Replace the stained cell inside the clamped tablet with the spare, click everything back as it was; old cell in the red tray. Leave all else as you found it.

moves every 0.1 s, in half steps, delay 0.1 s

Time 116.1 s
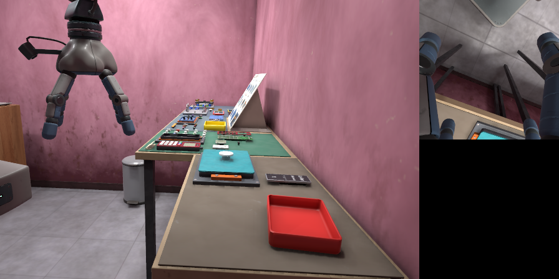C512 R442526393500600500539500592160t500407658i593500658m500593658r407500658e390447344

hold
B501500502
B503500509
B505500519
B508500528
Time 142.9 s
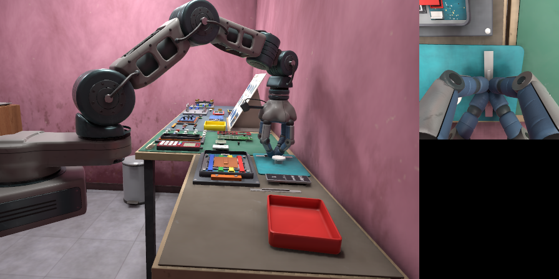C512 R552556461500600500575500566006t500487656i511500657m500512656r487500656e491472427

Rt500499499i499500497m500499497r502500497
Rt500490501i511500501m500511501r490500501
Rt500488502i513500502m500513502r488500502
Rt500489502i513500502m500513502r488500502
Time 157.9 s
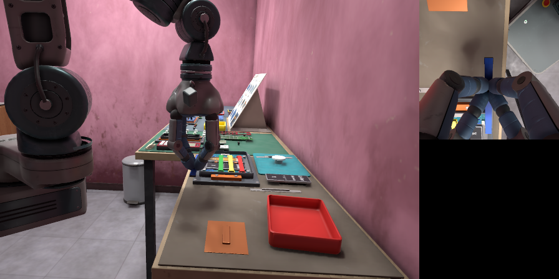C512 R494543386500600500433500574004t500487656i511500656m500510656r487500656e431447367

R494554471
R499558490e533500495
R500548497e532500494
R499530498e520502496
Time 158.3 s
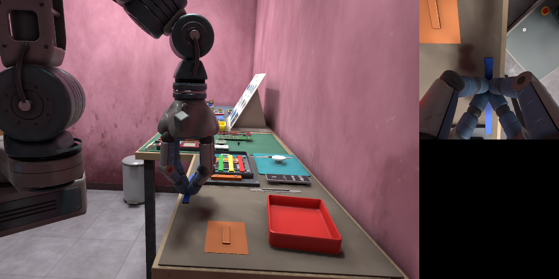C512 R492553377499600500433500574004t500487656i511500656m500510656r487500656e434447365

R500514503e510500496
R501504502e502500496
R500502500e500500497
Rt500504498i493500496m500493496r508500496
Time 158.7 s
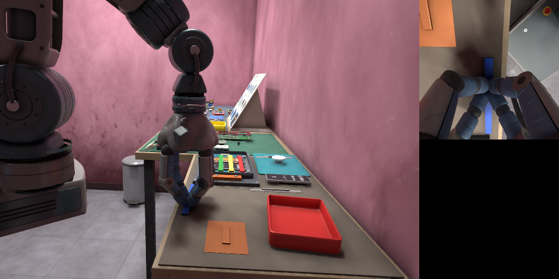C512 R492557377500600500433500574004t500487656i511500656m500510656r487500656e437447365

Rt500496500i503500499m500503499r498500499
Rt500491501i510500501m500511501r492500501
Rt500490502i511500502m500511502r490500502
Rt500494502r492500502
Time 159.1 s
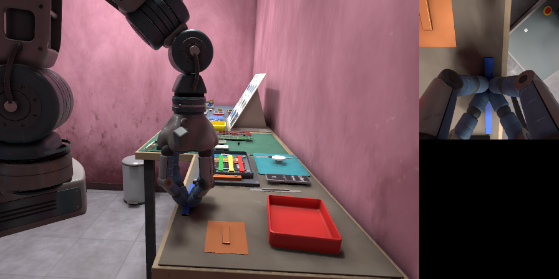C512 R492557377500600500433500574011t500484656i514500656m500514656r485500656e437447364

hold
Rr499500500
hold
Rt500500499
hold
R500496500
R500478500
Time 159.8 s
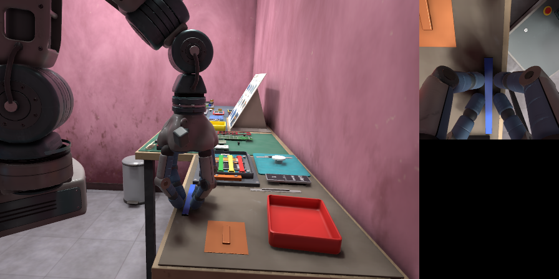C512 R492557377500600500433500574024t500478657i522500658m500522658r478500657e437447365

R501456502
R504440510
R508436525
R518458551
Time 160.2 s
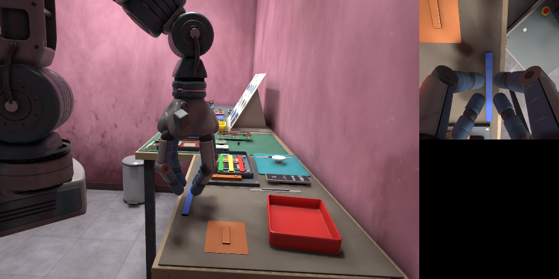C512 R492549378500600500433500574024t500478657i522500658m500522658r478500657e432447364

R528482576i499500500m500499500
R534496592t500502499i494500498m500494498r505500498
R534500598t500501501i499500500m500499500r501500500
R535500599t500502499i495500498m500495498r505500498
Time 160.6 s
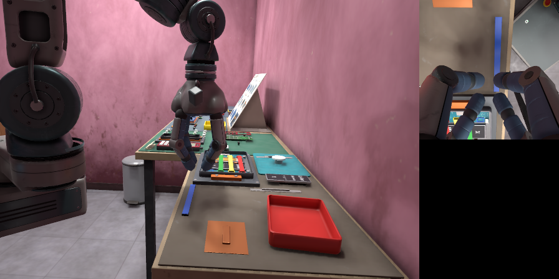C512 R497543393500600499433500574023t500478657i521500657m500520657r479500657e437447368

R537500598t500506497i490500495m500491495r509500496
R537500598t500500501i502500501m500502501r499500501
R533504593t500498502m500505502
R527518580502500499500
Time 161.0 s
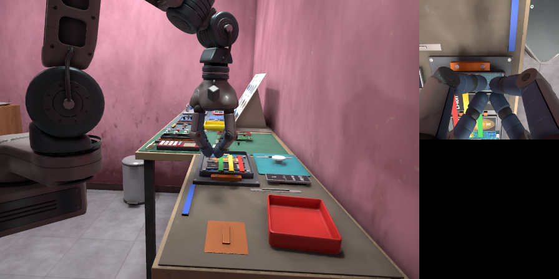C512 R505543414500600499433500574012t500483655i514500655m500514655r485500655e449448380

R521532558i503500501
R512540532
R504540510
R499530498
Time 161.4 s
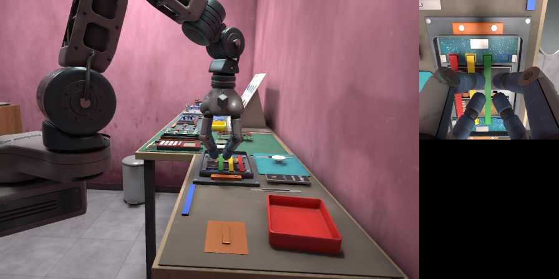C512 R509549427500600500433500574022t500480658i520500657m500520657r480500657e458450390

R499518498
R500510500
R500510500
hold
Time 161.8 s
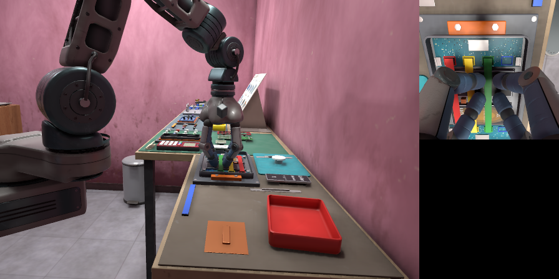C512 R509553427500600500433500574021t500480657i520500657m500520657r480500657e459450391

Rt500505500i496500500m500496500r504500500
hold
Rt500505500i496500500m500496500r504500500
Rt500504500i496500500m500496500r504500500
Rt500504500i496500500m500496500r504500500
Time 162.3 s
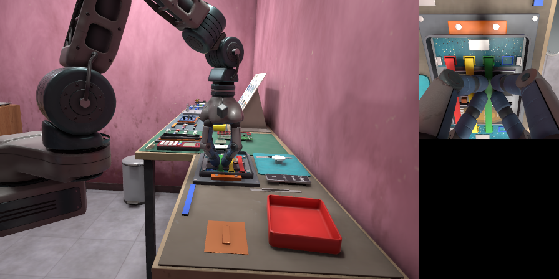C512 R509553427501600500433500574012t500485657i516500657m500516657r484500657e459450391

Rt500504500i496500500m500496500r504500500
Rt500499500i496500500m500496500r504500500
Ri501500500m500501500r504500500
Rt500502499i497500499m500497499r503500499
Rt500507497i492500495m500492495r508500495
Rt500510495i486500492m500486492r513500492
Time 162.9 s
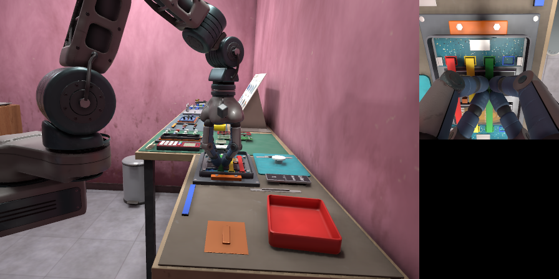C512 R510553427501600500433500574008t500487657i514500657m500514657r488500658e459450391

Rt500510495i485500492m500485492r515500492
hold
R497498500
R497490500
R497482500
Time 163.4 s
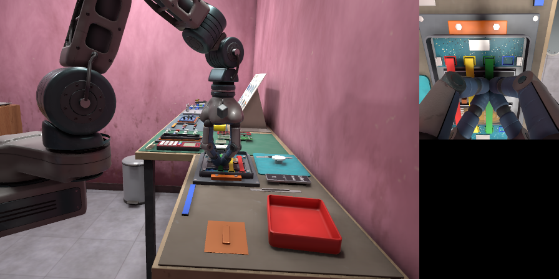C512 R510553427500600500433500574004t500489656i512500656m500512656r489500657e459450391

R499480498
R502480499
R500482500
R500488500
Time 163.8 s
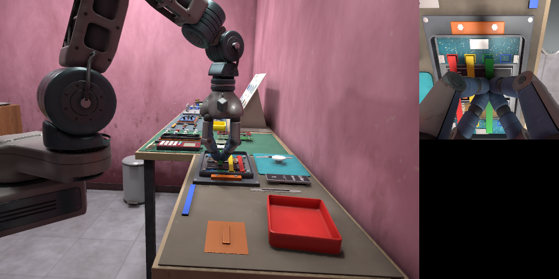C512 R509549427500600500433500574004t500489656i512500656m500512656r489500657e458450389

R500496500
hold
hold
R497484487
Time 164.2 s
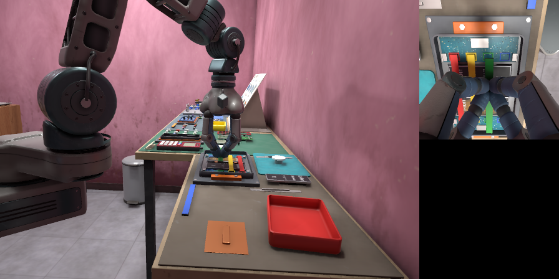C512 R509547427500600500433500574004t500489656i512500656m500512656r489500657e457449389

R494468468
R488474437
R484492411
R481500395e459496437
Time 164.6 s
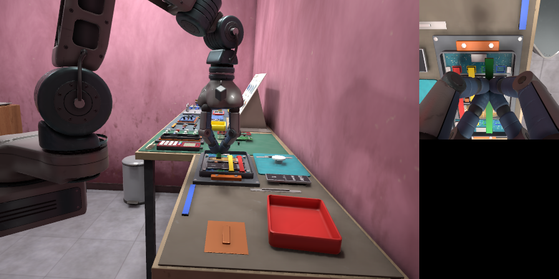C512 R507543417500600500433500574004t500489656i512500656m500512656r489500657e453448384

R480500391
R478500389
R479500394
R481504398
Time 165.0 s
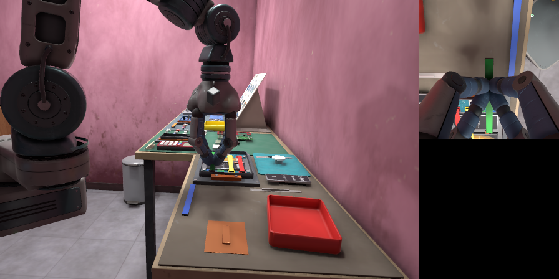C512 R503543394500600500433500574004t500489656i512500656m500512656r489500657e443447371

R483510407
R488532437498502501500
R494554471
R498558491
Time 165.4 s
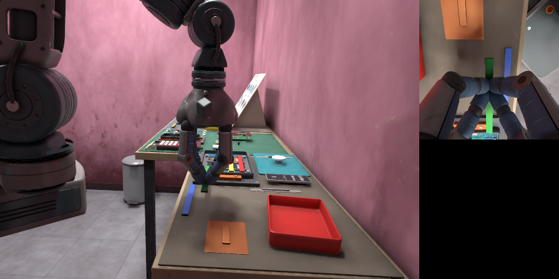C512 R500548377500600500433500575004t500489656i512500656m500512656r489500657e438447365

R500548497
R500530500
R500516503
hold
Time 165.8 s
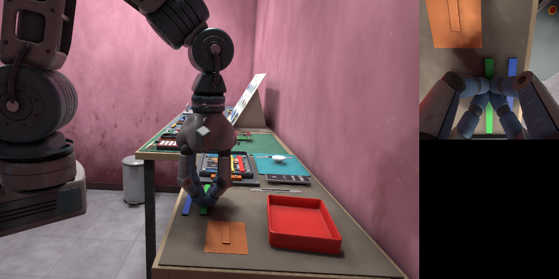C512 R500557377499600500434500575004t500489656i512500656m500512656r489500657e444448366

R500500500i487500493
Rt500504497i492500495m500492495r507500495
Rt500496500i502500499m500502499r497500499
Rt500490501i509500501m500509501r490500501
Rt500489502i511500502m500511502r489500502
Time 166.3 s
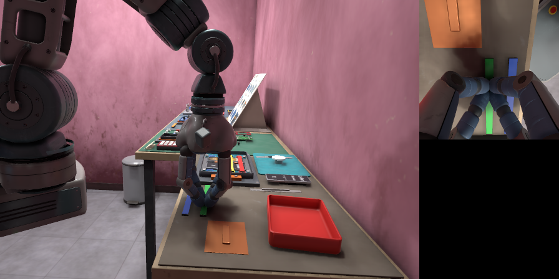C512 R500557377500600500434500575005t500488656i512500656m500512656r489500656e444448366

Rt500493501i508500501m500508501
hold
Ri501500500m500501500r499500500
hold
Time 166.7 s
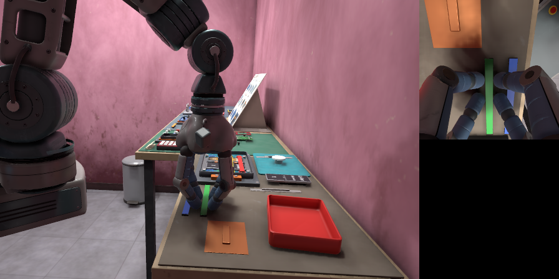C512 R500557377500600500434500575025t500478657i522500657m500522657r478500658e444448366

hold
R500478500
R501456502
R504440510
R508438525
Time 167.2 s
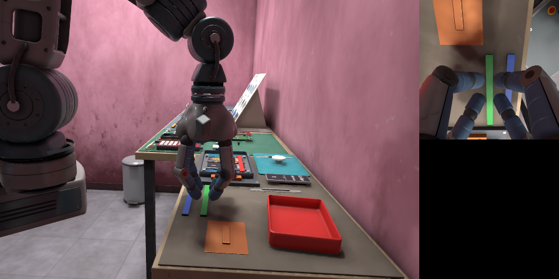C512 R500551377500600500434500575025t500478657i522500657m500522657r478500658e441447366

R515456551
R523480575i499500500m500499500r502500500
R530496593t500504499i495500498m500494498r506500498
R532500599t500501500i499500500m500499500r501500500
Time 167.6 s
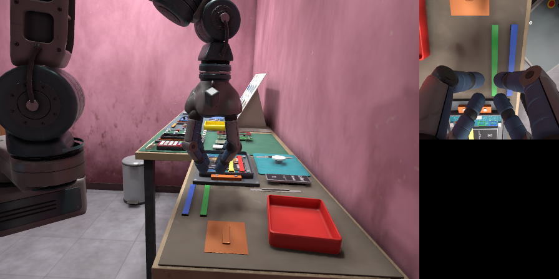C512 R503543387500600500434500575025t500478657i522500657m500522657r478500658e440447369

R532500599t500504499i495500498m500495498r506500498
R532500599t500500501i501500501m500501501r498500501
R532500599502498499500
R530504596
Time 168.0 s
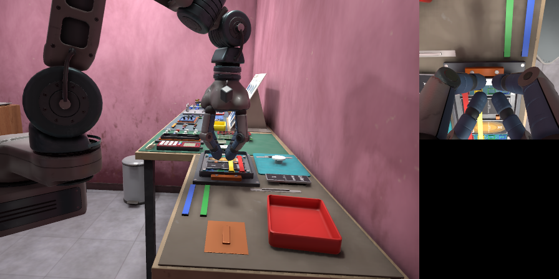C512 R511543411500600500433500575019t500481657i519500657m500519657r482500657e451448379

R525518578t500499500
R518532558r499500500e539516535
R511540531
R502540509
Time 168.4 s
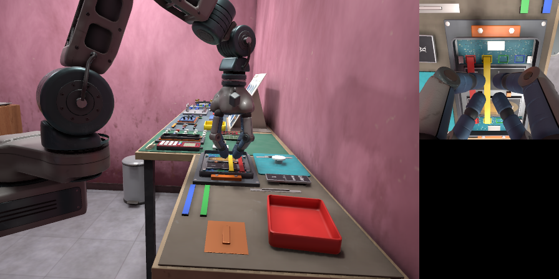C512 R516548426500600499433500574021t500479658i520500657m500520657r480500658e461451390

R500530500
R500520500
R500510500
R499510498m500501500
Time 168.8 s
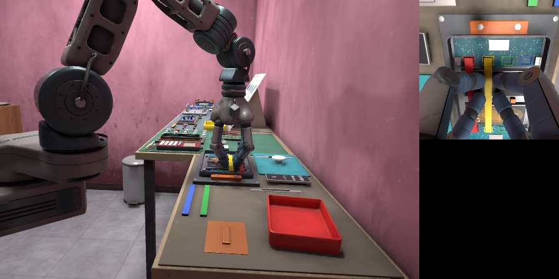C512 R516553427500600500433500574021t500480657i520500657m500520657r480500657e463452392

hold
Rt500505500i496500500m500496500r505500500
hold
Rt500505500i496500500m500496500
Rt500505500i496500500m500496500r505500500
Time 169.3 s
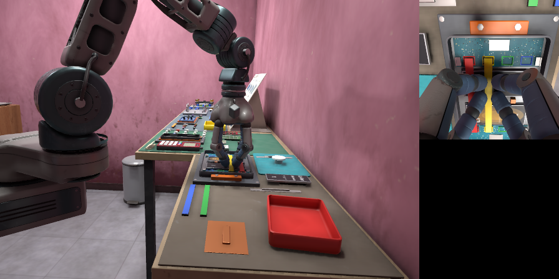C512 R516553427501600500433500574014t500484657i517500657m500517657r484500657e463452391

Rt500504500i496500500m500496500
Rt500499500i496500500m500496500r504500500
Ri496500500m500496500r499500500
Ri496500500m500501500r499500500
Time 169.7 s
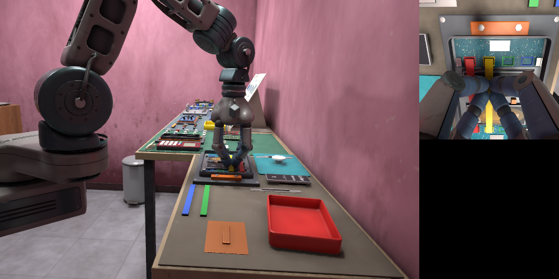C512 R516553426501600500433500574008t500486657i513500657m500513657r487500657e463452391

Rt500504499i496500498m500496498r505500498
R498510501t500508497i491500495m500491495r511500495
R498508501t500511495i487500492m500486492r516500492
R498500501
R498490501
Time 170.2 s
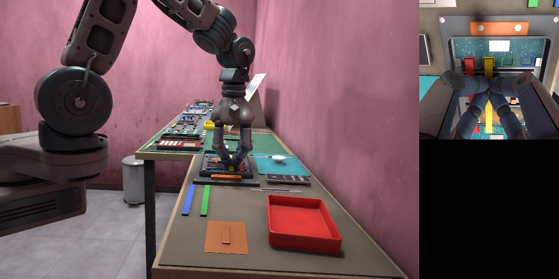C512 R516553426501600500433500574004t500488656i511500656m500511656r488500657e463452391

R498482501
R500480500
R502482499
R499482498
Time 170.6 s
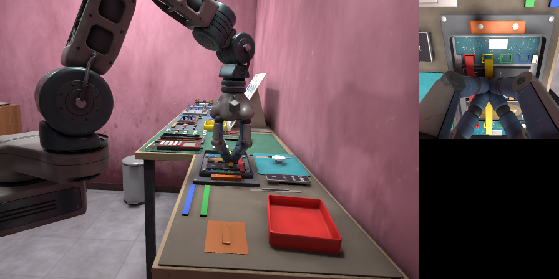C512 R516550427500600500433500574004t500488656i511500656m500511656r488500657e462452391

R498488501
R500496500
hold
hold
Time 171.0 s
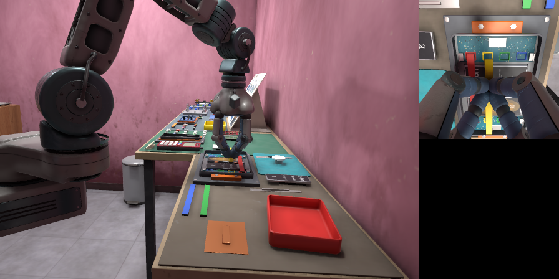C512 R516547427500600500433500574004t500488656i511500656m500511656r488500657e461451390

R497482487
R495468470
R490474437
R485492410
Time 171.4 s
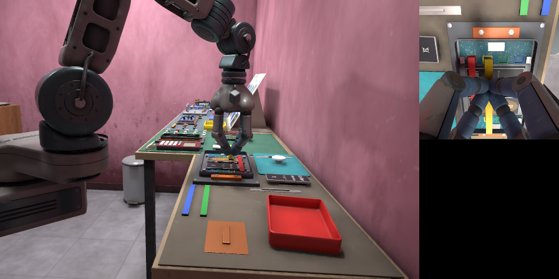C512 R515545425500600500433500574004t500488656i511500656m500511656r488500657e459450388

R482500394
R481500389
R481500389
R483500391498502501500
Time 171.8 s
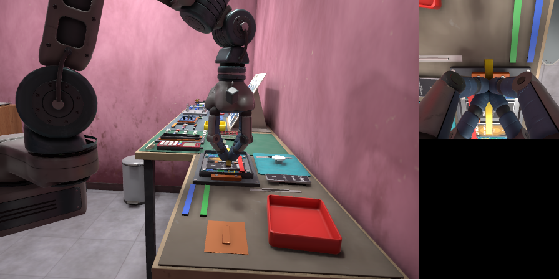C512 R512543402500600500433500574004t500488656i511500656m500511656r488500657e451448376

R484504395
R486510407
R489532438
R495554470
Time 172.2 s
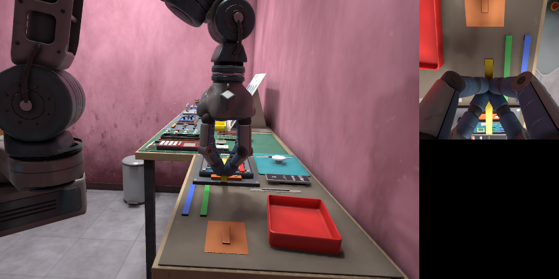C512 R509544382500600500434500575004t500488656i511500656m500511656r488500657e445448368

R499558493
R499548498
R500530500
R500514500
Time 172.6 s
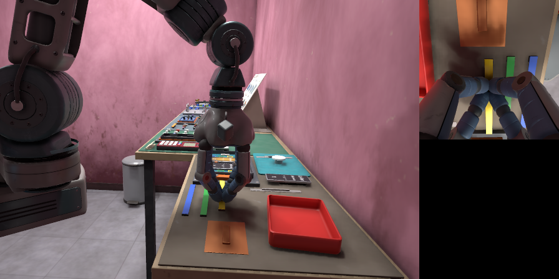C512 R508555376499600500433500575004t500488656i511500656m500511656r488500657e449449367

R500504500
R500502500
Rt500504497i493500495m500493495r508500495
Rt500496500i503500499m500503499r498500499
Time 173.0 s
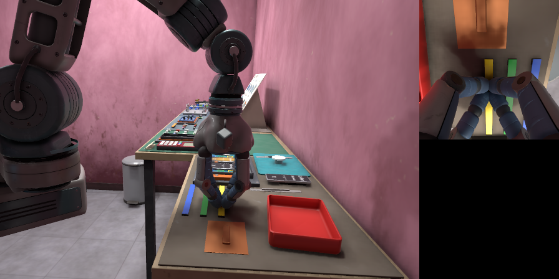C512 R508557376500600500434500575004t500488657i511500656m500511656r488500657e450449368

Rt500491501i510500501m500510501r491500501
Rt500490502i511500502m500511502r489500502
Rm500508502
Rt500498500
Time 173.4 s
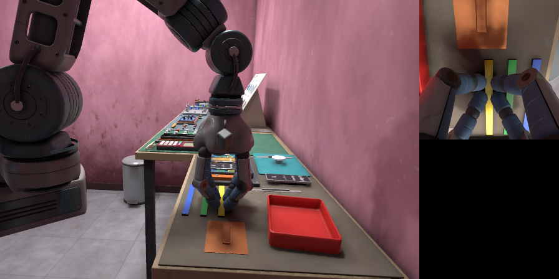C512 R508557376500600500434500575019t500480657i518500657m500519657r482500657e450449368

Ri501500500r499500500
hold
hold
R500478500
R501454502
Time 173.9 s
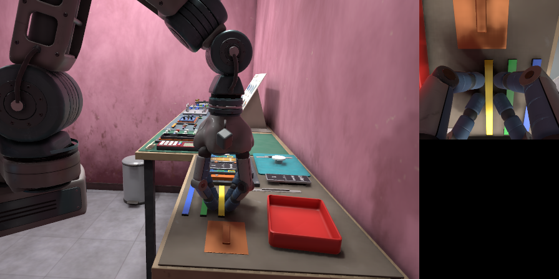C512 R508557376500600500434500575025t500478657i522500657m500522657r478500658e450449368

R504438510
R507436526
R516456552
R523482575i499500500m500499500r502500500
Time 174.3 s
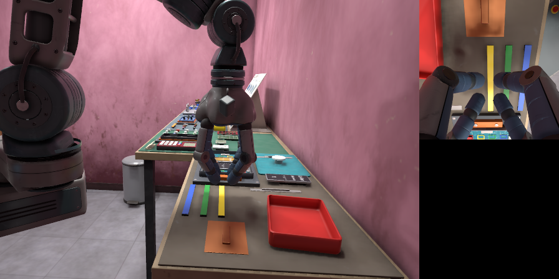C512 R509544380500600500434500575025t500478657i522500657m500522657r478500658e445448368

R527498593t500503499i495500498m500494498r506500498e537508531
R530500599t500499500i499500500m500499500r501500500
R528500600t500504499i495500498m500495498r505500498
R529500601t500500501i501500501m500502501r498500501
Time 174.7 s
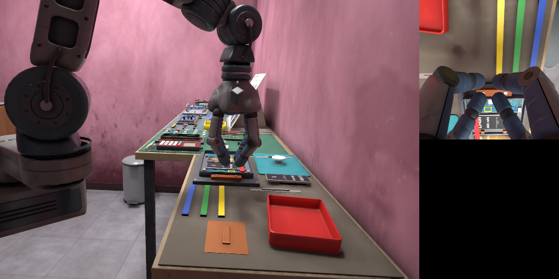C512 R515543399500600499434500575021t500479657i519500657m500519657r481500657e452449375

R528500600502498499500
R527502596r497500501
R524518580
R518534558
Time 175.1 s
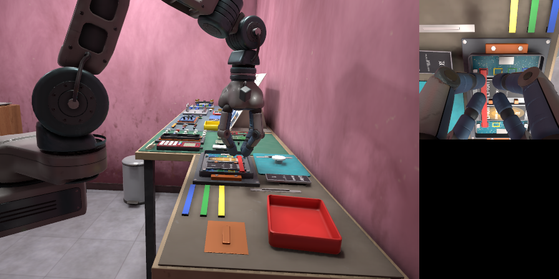C512 R520543421500600500433500574022t500480658i520500657m500520657r480500658e461451387

R511540531
R504540510
R500530500
R499520498
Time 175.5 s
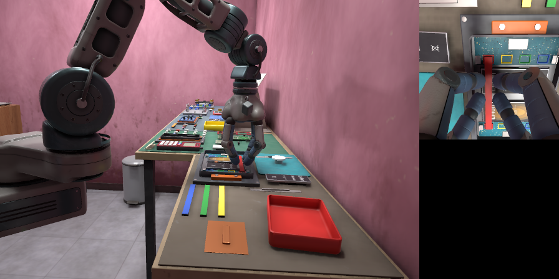C512 R522552426500600500433500574022t500480658i520500657m500521658r479500658e467454393

hold
R500510500
hold
Rt500505500i496500500m500495500r505500500
hold
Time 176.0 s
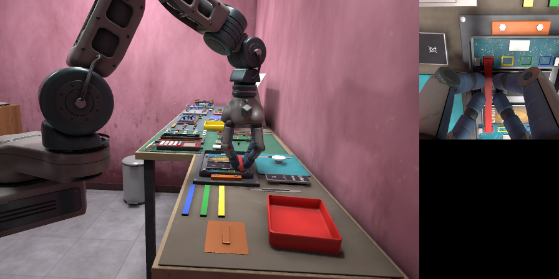C512 R522553426500600500433500574022t500480658i520500657m500521657r480500657e468454393

Rt500505500i495500500r505500500
R497510500t500505500i496500500m500495500r505500500
Rt500505500i496500500r505500500
Rt500502500i496500500m500496500r505500500
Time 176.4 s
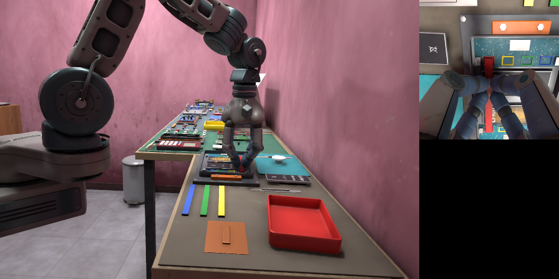C512 R523553426501600500433500574009t500487657i514500657m500514657r486500657e467454393

Rt500499500i496500500m500498500r505500500
Rt500503498i497500498m500496498r504500498
Rt500507497i491500495m500491495r510500495
Rt500511495i486500492m500485492r515500491
R497508500i485500491m500485491
